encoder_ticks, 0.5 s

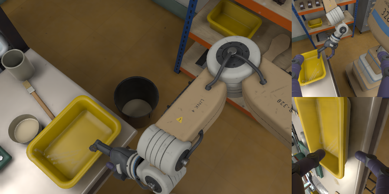R joints 78 26 -100 117 -63 -60 -13, 442 -118 826, 66 18 -73, -75 5 -66, 52, tips 0 -35 146, 0 34 146. L joints 106 34 -68 78 -84 53 136, 383 104 1162, -27 -80 -54, -94 33 -2, 126, tips 0 75 146, 0 -74 147. Torso joints 457. Camera 278 -80 1516, 24 -33 -91, -78 -62 1
2933,2339,915,3384,1334,1370,1906,52,0,-35,146,0,34,146,3249,2437,1278,2933,1098,2654,3590,126,0,75,146,0,-74,147,457

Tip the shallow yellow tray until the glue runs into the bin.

3081,2243,745,3571,1094,1314,2369,53,0,-35,146,0,33,146,3249,2436,1277,2931,1098,2654,3589,126,0,75,146,0,-74,147,457
